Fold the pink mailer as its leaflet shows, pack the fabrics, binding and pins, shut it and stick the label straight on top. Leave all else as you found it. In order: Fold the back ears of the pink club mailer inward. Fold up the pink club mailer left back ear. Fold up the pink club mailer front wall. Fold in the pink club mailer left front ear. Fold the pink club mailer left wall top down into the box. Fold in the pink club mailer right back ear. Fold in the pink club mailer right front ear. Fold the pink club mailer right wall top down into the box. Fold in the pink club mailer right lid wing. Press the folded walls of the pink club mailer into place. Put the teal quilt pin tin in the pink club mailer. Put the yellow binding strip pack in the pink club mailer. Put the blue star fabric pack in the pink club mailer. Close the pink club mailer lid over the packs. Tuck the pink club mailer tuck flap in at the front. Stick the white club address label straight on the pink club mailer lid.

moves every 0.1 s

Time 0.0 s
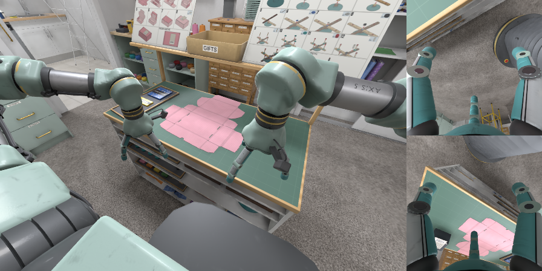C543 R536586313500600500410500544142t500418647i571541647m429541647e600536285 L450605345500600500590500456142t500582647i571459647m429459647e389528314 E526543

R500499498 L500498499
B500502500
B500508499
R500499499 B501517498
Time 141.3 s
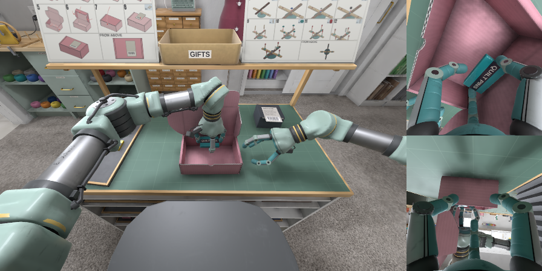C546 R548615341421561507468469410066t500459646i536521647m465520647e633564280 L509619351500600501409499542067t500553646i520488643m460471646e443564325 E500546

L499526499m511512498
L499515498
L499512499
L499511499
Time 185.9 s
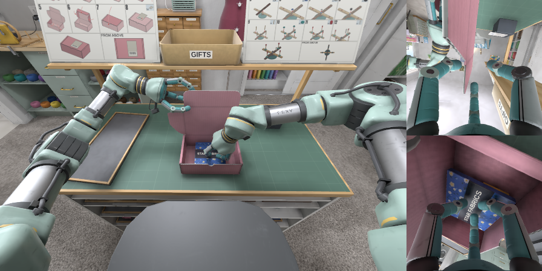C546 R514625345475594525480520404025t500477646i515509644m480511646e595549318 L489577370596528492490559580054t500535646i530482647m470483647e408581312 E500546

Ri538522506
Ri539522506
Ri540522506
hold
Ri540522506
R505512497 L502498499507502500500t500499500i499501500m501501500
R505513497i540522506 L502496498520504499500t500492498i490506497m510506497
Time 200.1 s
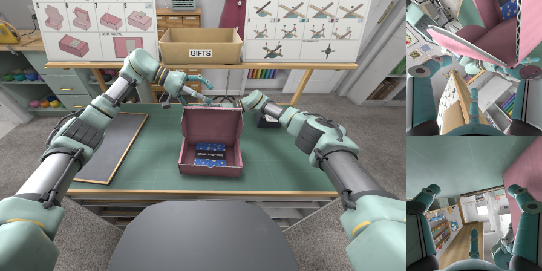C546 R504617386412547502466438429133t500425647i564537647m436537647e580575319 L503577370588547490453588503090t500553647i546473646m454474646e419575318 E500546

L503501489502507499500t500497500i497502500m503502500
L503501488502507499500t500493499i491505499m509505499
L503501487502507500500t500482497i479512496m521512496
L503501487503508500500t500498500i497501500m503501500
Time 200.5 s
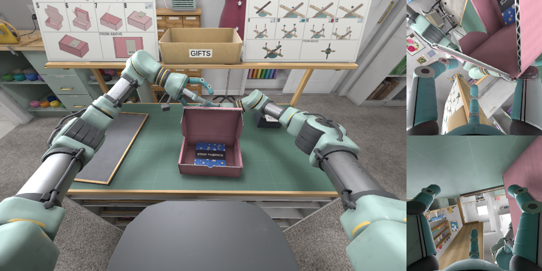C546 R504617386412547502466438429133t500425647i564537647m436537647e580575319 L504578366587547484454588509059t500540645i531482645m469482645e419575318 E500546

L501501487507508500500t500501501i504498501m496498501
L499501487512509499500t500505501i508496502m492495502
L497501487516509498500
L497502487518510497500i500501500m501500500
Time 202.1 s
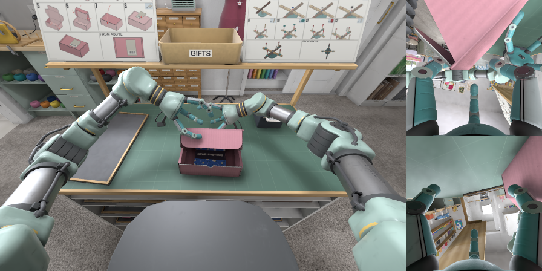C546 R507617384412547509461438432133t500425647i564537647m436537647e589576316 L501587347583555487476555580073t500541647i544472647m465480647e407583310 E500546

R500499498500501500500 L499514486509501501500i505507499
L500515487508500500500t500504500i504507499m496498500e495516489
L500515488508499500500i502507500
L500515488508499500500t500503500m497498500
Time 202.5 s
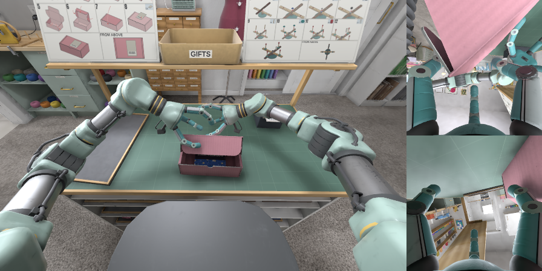C546 R507617384412547509460438432133t500425647i564537647m436537647e589576316 L501591343582556491476549584078t500545647i545474647m461478647e404588307 E500546

L500515490509499500500i501506500
L500514491509499499500i500506500m499499500
L501510495i499507500
Li498505500
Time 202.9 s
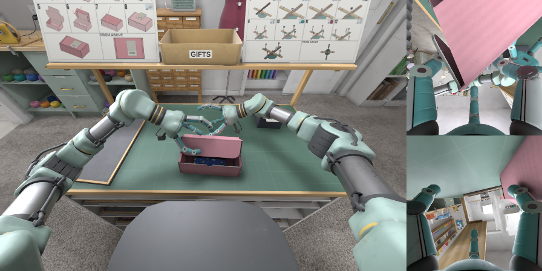C546 R507618384412547509460438432133t500425647i564537647m436537647e589576316 L501597340583556497475541588079t500546647i545477647m460477647e401592303 E500546

L501501499i497505500
hold
Li497504500
Li497503500
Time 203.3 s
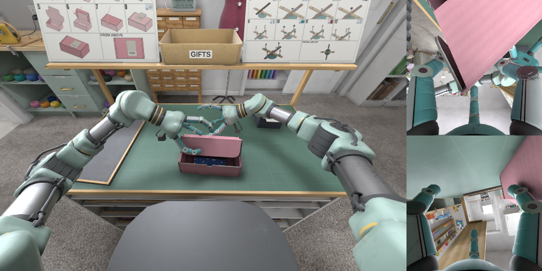C546 R507618384412547509460438432133t500425647i564537647m436537647e589576316 L501597340583556498475540588077t500546647i542478646m460477647e401592303 E500546

L501500499501500500500i497503500
hold
R501499499i501501500 Li498503500
Li498502500
L500499500
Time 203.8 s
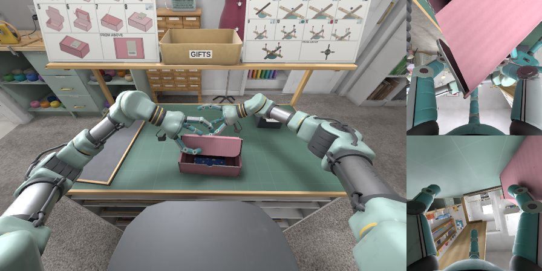C546 R507618384412547509460438432133t500425647i565537647m436537647e589576316 L501597340583556498475540588076t500546647i540478646m460477647e401592303 E500546

R500499499
hold
Li500502500
hold
L501502498502498500500t500502500i502501501m499499500
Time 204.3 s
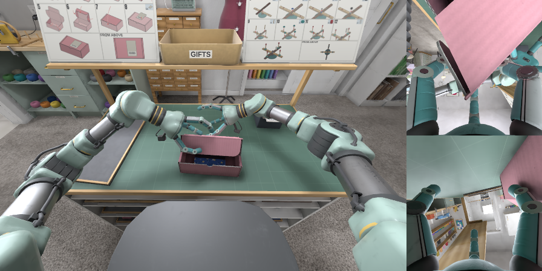C546 R507618384412547509460438432133t500425647i565538647m436537647e589576316 L501597340583556498475540588076t500546647i539477646m460477647e401592303 E500546

L502507496504495500500
L503512494507493501500t500503500i505500501m497498500
L504515493510492501500t500503500i504501500
L505516492512491501500t500504500i504501500m497499500
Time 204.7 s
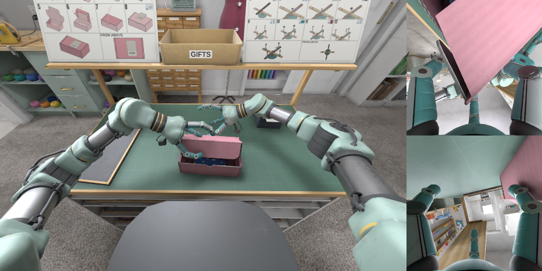C546 R507618384412547509460438432133t500425647i565538647m436537647e589576316 L502600339582557506470534589082t500549647i543474647m458475647e400595300 E500546

L505517491514491502500t500504500i503502500
L505516491514492503500t500504500i502502500m498499500
L505515491514493503500
L504511493511495503500
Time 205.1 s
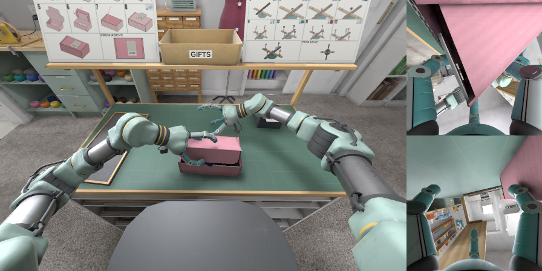C546 R507618384412547509460438432133t500425647i565538647m436537647e589576317 L503606337579556524460517590089t500552647i547474647m456474647e398600296 E500546

L503507495i499503500
Lt500497500i496502500m504502500
Ri500499500 Lt500493499i491504499m509505499
Lt500488499i486507499m514508498
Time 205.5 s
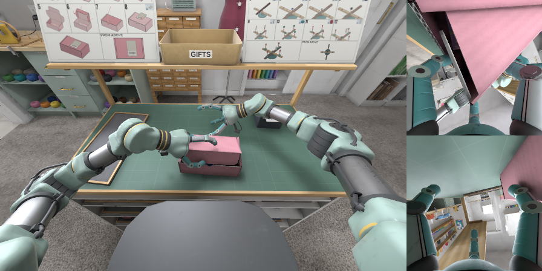C546 R507618384412547509460438432133t500425647i565537647m436537647e589576316 L503607337578557528458513590083t500551646i546474646m461477646e398601295 E500546

Lt500490499i488506499m509506499
L501500498500500499500t500490500
Lt500493500i495505500m500500501
Lt500495500i497504500m498498501
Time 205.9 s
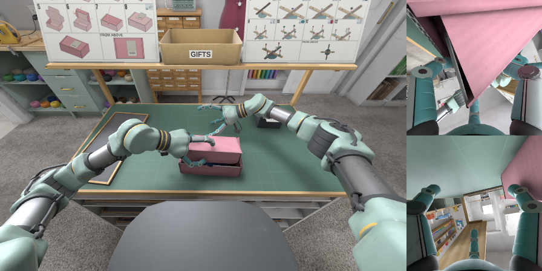C546 R507618384412547509460438432133t500425647i565537647m436537647e589576316 L503607337578556529458512590073t500548646i541475646m467482645e398601294 E500546

Li498503500m497498501
L502500497497498499500t500498500i499502500m496497501
L503500497495495498500t500501500i501501500m493496500
L504501497493493498500t500504500i504500500m490494500
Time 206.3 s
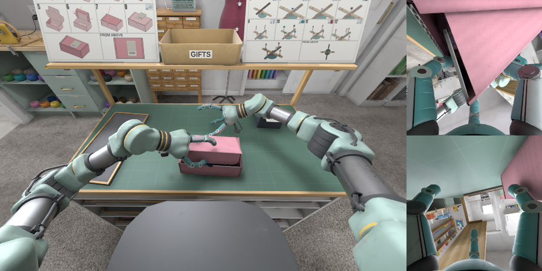C546 R507618384412547509460438432133t500425647i565537647m436537647e589576316 L503607337578556529456514589078t500548647i543474647m463479647e399602294 E500546

L504501497493492497500t500504500
L504501498492493497500t500503500
L503502498493494497500t500503500
L502502498492495498500
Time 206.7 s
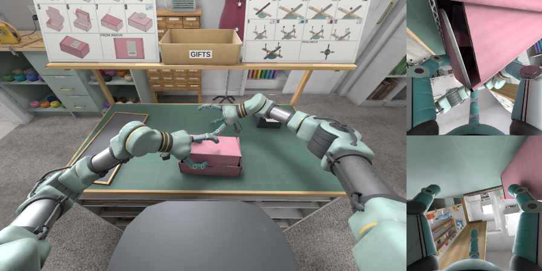C546 R507618385412547509460438432133t500425647i565537647m436537647e589576317 L504607337577556531450522584090t500552646i548472646m455474646e400604294 E500546

L502502498492495498500t500504500i498502500m497499500
L502502498492495497500t500505500
L503501498491495497500t500507500i500500501m496498500
L503501497491495496500t500507500i501500500
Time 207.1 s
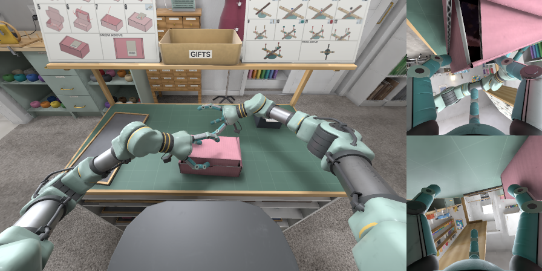C546 R507618384412547509460438432133t500425647i565537647m436537647e589576317 L505607336577556531446530579094t500555646i548473647m452473646e402605294 E500546

L502501497491496497500t500508500i502499500m497498500
L502501497492496497500t500508500i502498500
L502501497493497498500t500509500i503497500m497498500
L502501497494497498500t500508500i503498500
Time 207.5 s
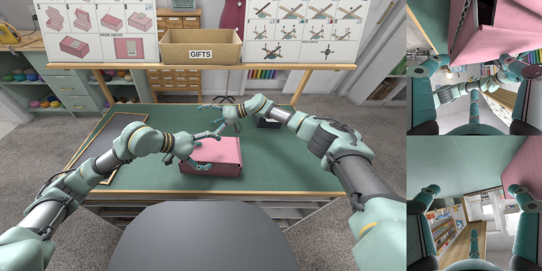C546 R507618384412547509460438432133t500425647i565537647m436537647e589576316 L506608336577556530444538574102t500560647i550471647m449471647e403607294 E500546

L502500498494498498500t500508499i503498500m497498500
L502500498494497498500t500508499i503499500m497498500
L502501498494497498500t500508499i503498500m497498500
L501502498494497498500t500508499i503498500m497498500
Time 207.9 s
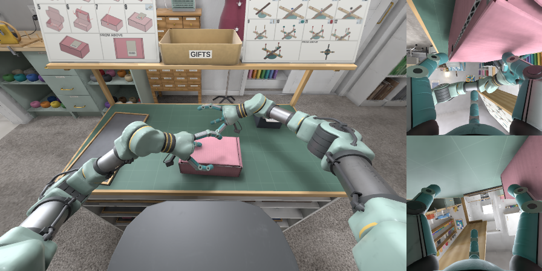C546 R507618384412547509460438432133t500425647i565537647m436537647e589576316 L507607335578556529443543570110t500565646i554469647m446469647e404608294 E500546

L501502498494497498500t500508499i503498500m497498500
L501502498494497498500i503499500
L502502498495497499500t500506499
L501502498496497499500
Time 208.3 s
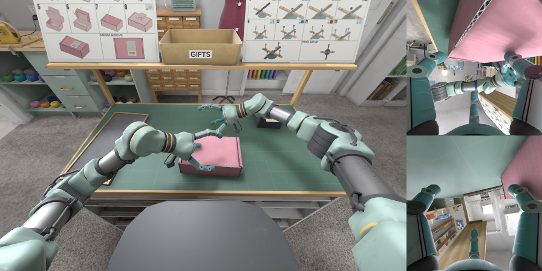C546 R507618384412547509460438432133t500425647i565537647m436537647e589576316 L507608335578556529442546567116t500568646i556468647m444467647e405609294 E500546

Lt500504499
hold
Lt500503500
Lt500502500
hold
Lt500501500
hold
R501496501 L501498497t500501500
R503492504 L501491497
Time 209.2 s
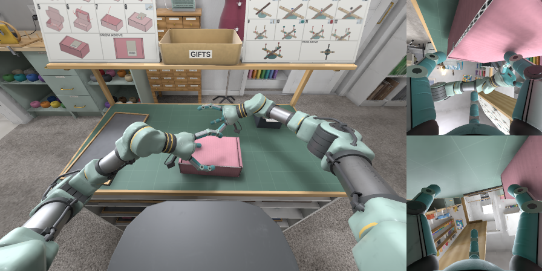C546 R507618385412547509460438432133t500425647i565537647m436537647e589576316 L507608336578556530441547566116t500567646i557468647m444467647e405609294 E500546

R509488505502500500500t500502501i497499501m503498501 L501484497t500500501
R517484501504502499500t500509502i488494503m512493503 L500478498t500499501
R524482496507503499500t500505500i496498500m504498500 L497479500501502501500t500496500i497501500m503502500
R529480493508504498500 L491484502504505503500t500488501i487507501m513508501
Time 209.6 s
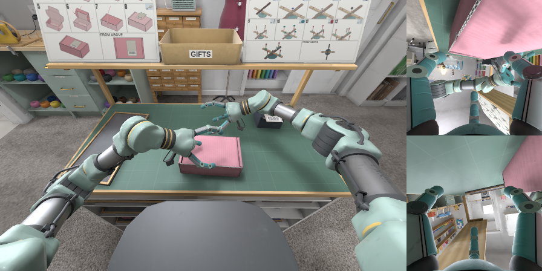C546 R511614386413547512459441431118t500431648i558533649m443533648e593574315 L507602335578556528441548565115t500567647i556468647m444468647e406606296 E500546

R530481491508503498500i501501498m499500498 L486490505508507505500t500495500i496502500m504502500
R529482490508503498500t500501499i499500499 L482494506510509507500t500497500
R529485489508503499500t500503500i497498500m503498500 L480495506510509507500i501499499m499499499
R529485488509503499500i499499500 L480496506510510508500t500499499
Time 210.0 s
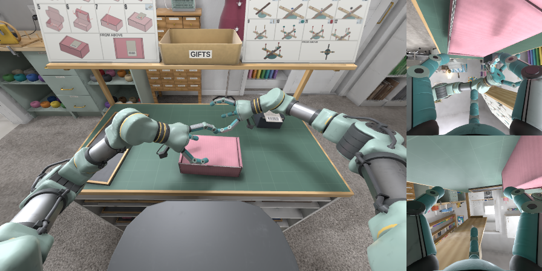C546 R521608383414547520455449427118t500432647i558534647m442533647e605571310 L502600337576559527445537575103t500560647i551470647m449471647e401600298 E500546

R529486486508504499500t500511501i487492501m514492501 L479496506510509507500t500497500i497502500m503502500
R529486484508504498500t500502500i498499500m503499500 L480497506510509507500t500497500m503502500
R529487484508504498500t500502499i497499499m503499499 L479497505510509507500t500488500i486508500m515509500
R528488483508503498500t500500499i500500499m499501499 L479497505510509508500t500498500i498501500m503502500
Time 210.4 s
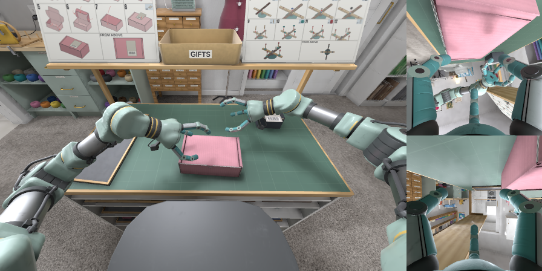C546 R530605380416547527451455425104t500438647i552530647m449529647e616569302 L496599339574561526450526582096t500557647i548472647m452472647e395595297 E500546

R528490483508503499500i497498500m502499500 L479498505511510508500t500498500i497502500m502501500
R528491482508503499500t500504500i497498500 L479498505511510507500t500501500
R528492480509503499500t500506500i496498500m504497500 L478499505510510507500t500498500i497502500m501501500
R527494478509503498500i496498500 L478499505510509507500t500496500m502501500
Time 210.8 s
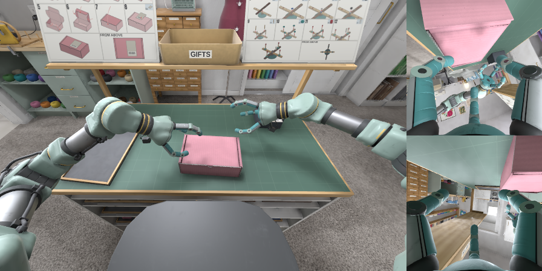C546 R540601374418545536447465423099t500441646i550529647m451529647e625567293 L488599341572565525459510591086t500553647i543475647m457475647e390590295 E500546

R526496477508503498500i496498500m504498500 L477499506510509507500t500495500i496502500m504502500
R525498476508503498500t500502500i496498500m503498500 L477499505510509507500t500495500
R524499475508503499500t500502500i496498500m505498500 L481500504509507506500t500495500
R523502474508504499500t500503500i496498500m504498500 L488500502505505504500t500494499i492504498m507504499
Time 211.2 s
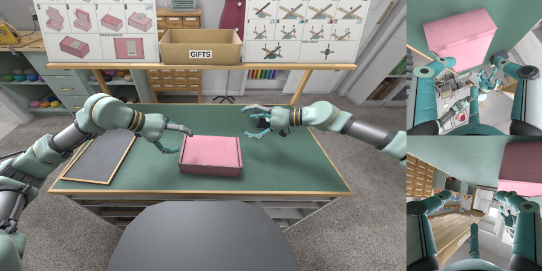C546 R548601368420543542444472422091t500445646i546527647m454526647e633567282 L482599343569567526467498594078t500548647i540477647m460477647e385586293 E500546

R523502473508504499500t500509500i496497500m504498500 Lt500489498i485509497m515509497
R522504473508504498500t500504500i496497500m504498500 Lt500499500i501500500m499500500
R522504473508503498500t500505500i496497500m504497500 Lt500503501m495497501
R521505473508503498500t500505500i496498500m504498500 Lt500505501i508495501
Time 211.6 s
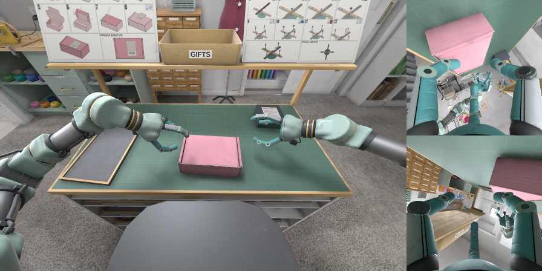C546 R557602359423540550439481423079t500451646i541523647m460524647e639566270 L480600344568568525470494595067t500543646i535480646m465480646e385585293 E500546

R518504477507502499500m503498500
R511502485t500504500i494496499m506496499
Rt500510498i486492497m514492497
Rt500501500i501500500m499500500
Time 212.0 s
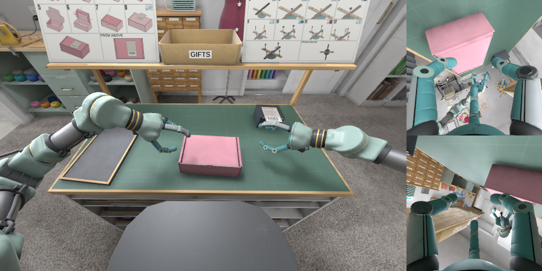C546 R561603353425537554438487423068t500457646i536521646m464521646e642567262 L480600344568568525470494595074t500545647i539478646m461478647e385585293 E500546

Ri504503501
hold
hold
Rt500499500m499501500
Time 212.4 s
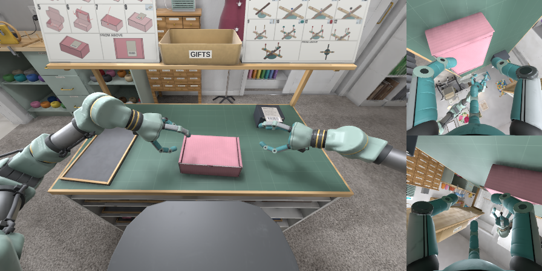C546 R562603353425537554438487423070t500457646i537522647m462522646e642567262 L480600344568568525470494595074t500545647i539477646m461478647e385585293 E500546

R499498499
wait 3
R499497499 L499497499
R499493499e499492503 L499493499e499492500
R499486499e499485503 L499486499e499485500
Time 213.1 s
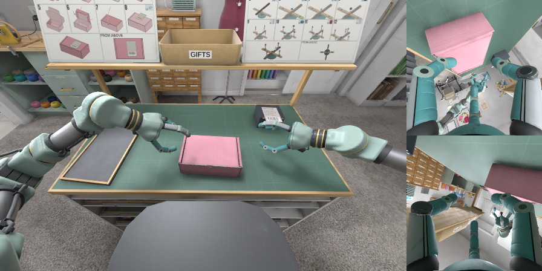C546 R561603353425537554438487423070t500457646i537522647m462522646e642567262 L480599344568568525470494595074t500545647i539477646m461478647e385585293 E500546

R499478499e499478502 L499478499e500477500
R499471499e499474502 L500472499e501473501
R499466499e500470502 L500466499e501469502
R499465499e500469502 L500465499e501469502
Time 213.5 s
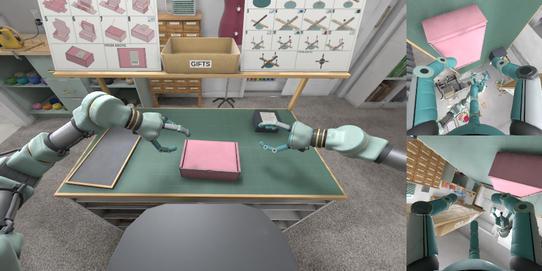C546 R561602353425537554438487423070t500457646i537522647m462522646e642567262 L480599344568568526470494595074t500545647i539477646m461478647e384585293 E500546

R499466499e500470502 L499466499e501470502
R499470499e499473502 L499471499e501473501
R499472499e499474502 L499472499e501474501
R500472499e499474502 L500473499e501474501
